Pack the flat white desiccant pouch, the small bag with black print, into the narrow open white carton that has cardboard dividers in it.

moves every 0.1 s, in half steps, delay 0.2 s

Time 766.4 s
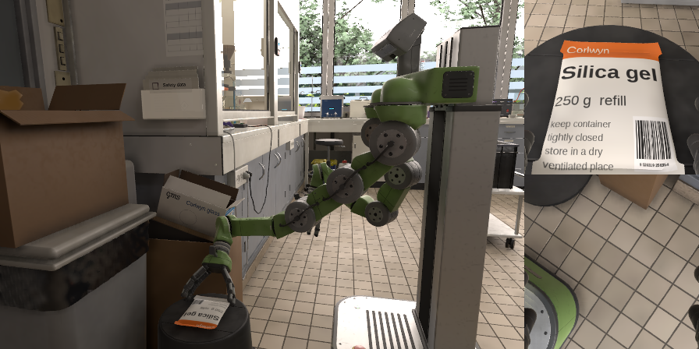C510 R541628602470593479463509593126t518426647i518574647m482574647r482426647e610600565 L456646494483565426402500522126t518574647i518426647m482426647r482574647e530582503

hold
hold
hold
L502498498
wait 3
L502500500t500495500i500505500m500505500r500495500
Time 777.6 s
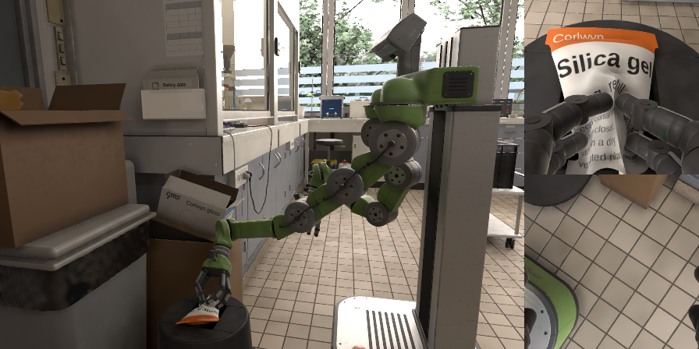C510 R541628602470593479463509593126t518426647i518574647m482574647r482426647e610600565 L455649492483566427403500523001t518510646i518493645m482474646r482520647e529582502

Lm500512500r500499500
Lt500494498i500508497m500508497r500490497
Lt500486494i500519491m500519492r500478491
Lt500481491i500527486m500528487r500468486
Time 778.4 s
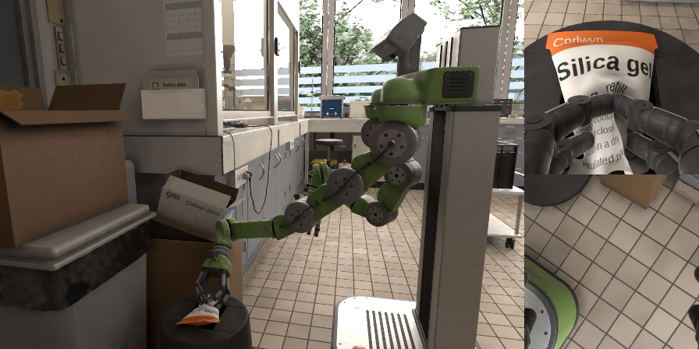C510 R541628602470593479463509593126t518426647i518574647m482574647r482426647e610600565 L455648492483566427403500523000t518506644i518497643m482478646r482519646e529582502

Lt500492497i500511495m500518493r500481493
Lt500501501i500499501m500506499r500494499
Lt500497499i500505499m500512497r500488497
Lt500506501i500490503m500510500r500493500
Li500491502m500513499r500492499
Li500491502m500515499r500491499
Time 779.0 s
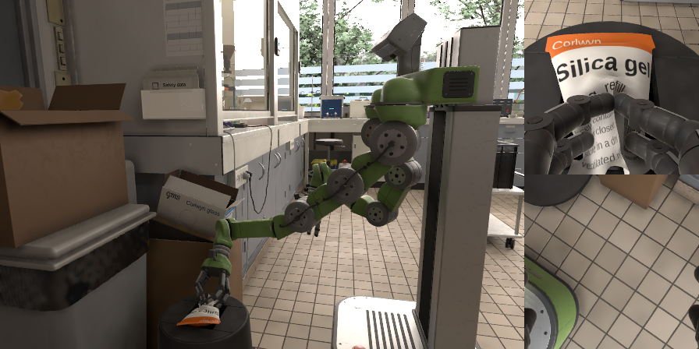C510 R541628602470593479463509593126t518426647i518574647m482574647r482426647e610600565 L455648492483566427403500523000t518507645i518495644m482478647r482519647e529582502

Li500497501m500516498r500489499
Lm500518496r500488497
Lm500519495r500487497
Lm500520494r500486496
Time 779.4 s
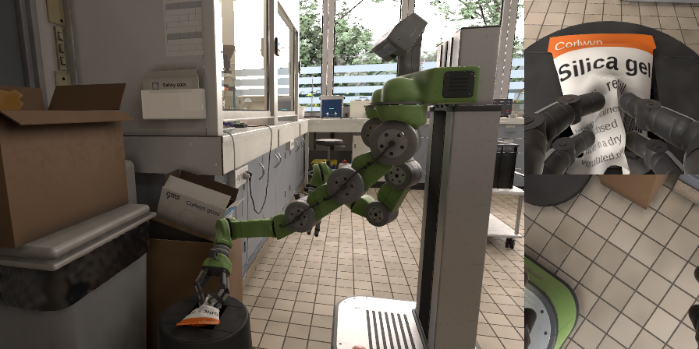C510 R541628602470593479463509593126t518426647i518574647m482574647r482426647e610600565 L455648493483566427403500523010t518513646i518487647m482479649r482519648e529582502

Lm500521493r500484495
Lm500523492r500483494
Lm500524492r500482494
Lm500525491r500482493
Lm500526490r500481493
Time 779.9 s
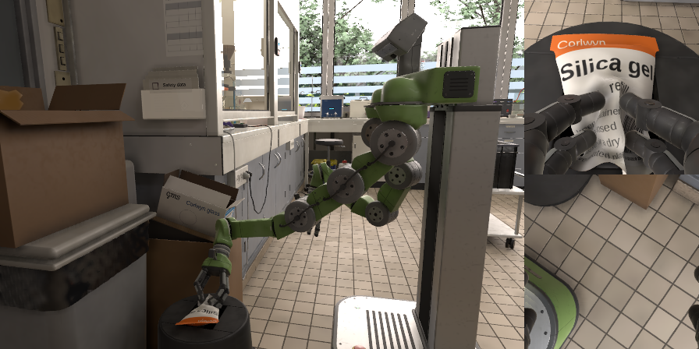C510 R541628602470593479463509593126t518426647i518574647m482574647r482426647e610600565 L455648492483566427403500523010t518513646i518487647m482480649r482519649e529582502

Lm500527489r500480492
Lm500528488r500479492
Lm500530487r500478491
L502500498m500530486r500477490
L502490498m500530486
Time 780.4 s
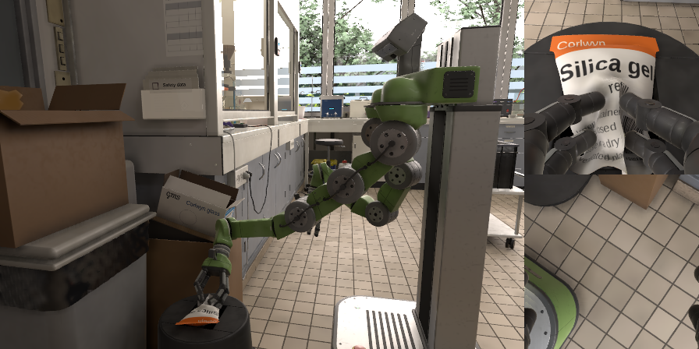C510 R541628602470593479463509593126t518426647i518574647m482574647r482426647e610600565 L455648492483566427403500523010t518513646i518487647m482480649r482518648e529582502

L502476498m500529486r500477490
L504458496
L504432498m500516491
L502410498m500514492
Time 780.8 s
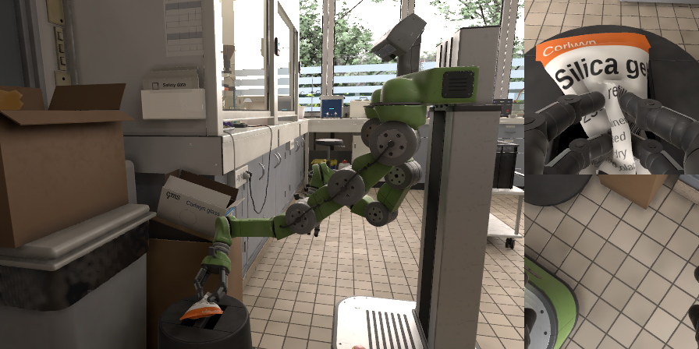C510 R541629602470593479463509593126t518426647i518574647m482574647r482426647e610600565 L455645492483566427403500523010t518513646i518487647m482495644r482514647e531583502

L500410500m500513493
L500426498m500512494r500480491
L500454498m500512494
L500480498m500511495
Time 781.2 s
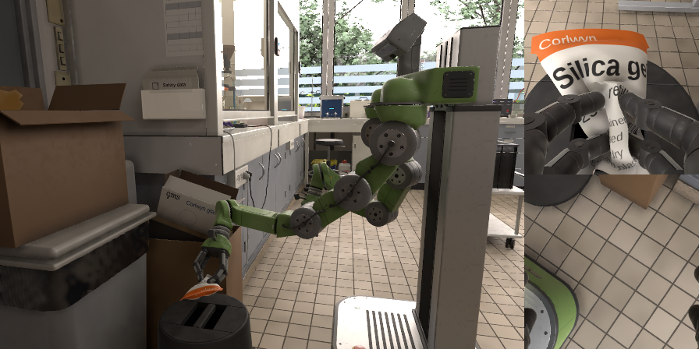C510 R541628602470593479463509593126t518426647i518574647m482574647r482426647e610600564 L455630492482566427403499523011t518513646i518487647m482494644r482513646e534586500

Lm500509496
Lm500509497
Lm500508497
L502498500m500507498
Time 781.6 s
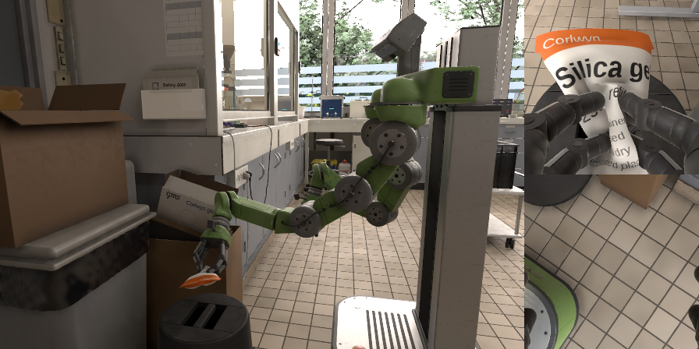C510 R541628602470593479463509593126t518426647i518574647m482574647r482426647e610600565 L455624492483566427403500523010t518513646i518487647m482493644r482512646e533585500

Lm500507498
Lm500506498r500483492
Lm500506498r500484492
Lr500485493
Lm500506498r500487493
Lm500507498r500488494
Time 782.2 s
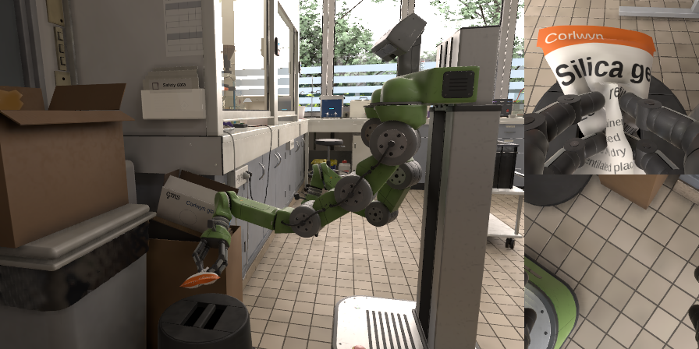C510 R541628602470593479463509593126t518426647i518574647m482574647r482426647e610600565 L455624492483566427403500523010t518513646i518487647m482489645r482509646e533585500

Lr500490495
Lr500491496
Lm500507498r500492496
Lr500493497
Lr500494497
Lm500506499r500495498
Lr500496498
Lm500505499r500497499
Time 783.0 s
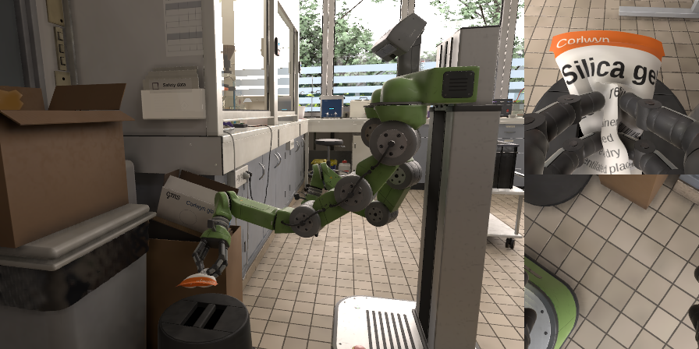C510 R541628602470593479463509593126t518426647i518574647m482574647r482426647e610600565 L455624492483566427403500523010t518513646i518487647m482488646r482508645e533585500

Lr500497499
Lm500504498r500498499
Lr500499499
Lm500503498r500500499
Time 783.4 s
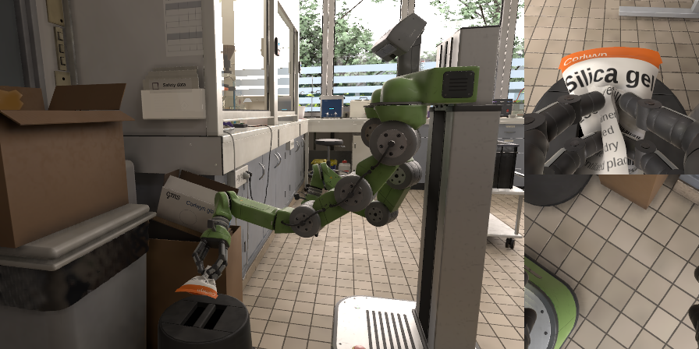C510 R541628602470593479463509593126t518426647i518574647m482574647r482426647e610600565 L455624492483566427403500523010t518513646i518487647m482489647r482508645e533585500

Lr500501500
Lm500501499r500501501
Lr500501501
Lm500499500r500501501
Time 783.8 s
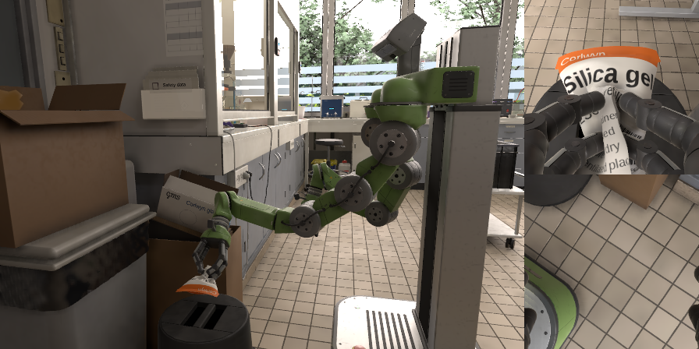C510 R541628602470593479463509593126t518426647i518574647m482574647r482426647e610600565 L455624492483566427403500523010t518513646i518487647m482490646r482510645e533585500

hold
Lm500499501
Lm500499501r500501501
Lm500499501
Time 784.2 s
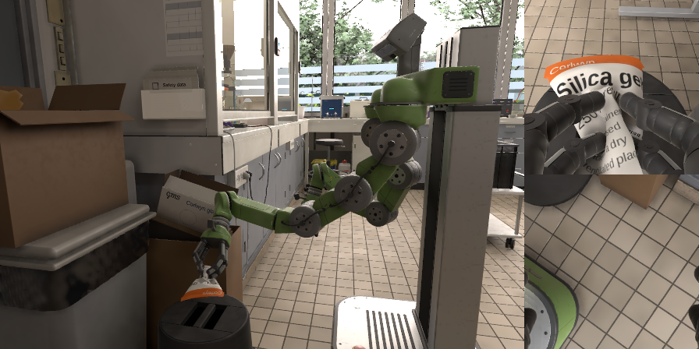C510 R541628602470593479463509593126t518426647i518574647m482574647r482426647e610600565 L455624492483566427403500523010t518513646i518487647m482489646r482512646e533585500

Lm500499500r500501500
hold
hold
hold
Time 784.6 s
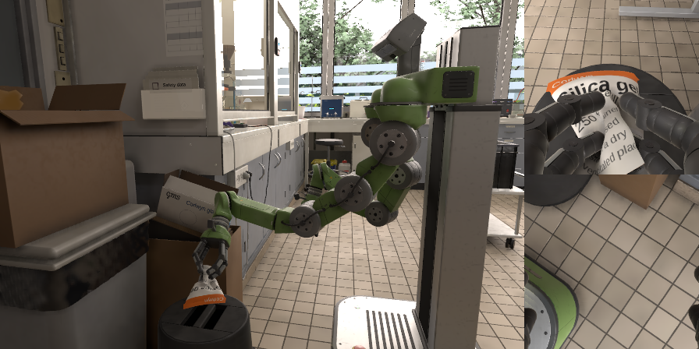C510 R541628602470593479463509593126t518426647i518574647m482574647r482426647e610600565 L455624492483566427403500523010t518513646i518487647m482488647r482513647e533585500

hold
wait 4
L503476514502500508500
L504450528507500516500
L505424544511500521500
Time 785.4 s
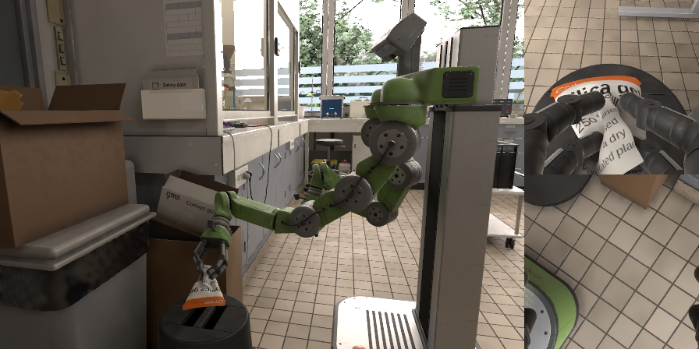C510 R541628602470593479463509593126t518426647i518574647m482574647r482426647e610600565 L455624492483566427403500523010t518513646i518487647m482487646r482513647e533585500

L507410552514500525500
L507402558516500527500
L508402560516500527500e506486528
L506404560518500527500e500480530
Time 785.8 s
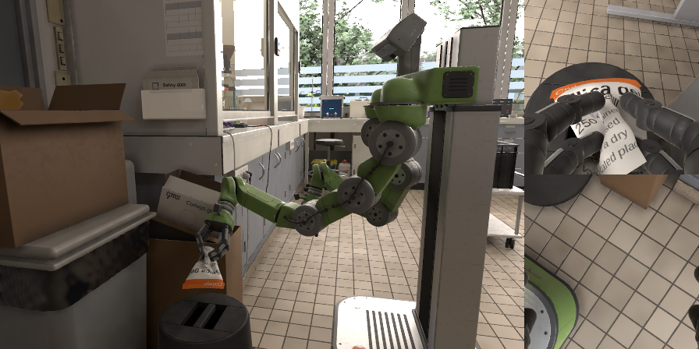C510 R541628602470593479463509593126t518426647i518574647m482574647r482426647e610600565 L456610501473568431404484523010t518513646i518487647m482487646r482513647e536585503

L506406560520500525500e498474532
L506404562522498525500e496466532
L508406562524498525500e494462534
L506408566527498522500e494458534
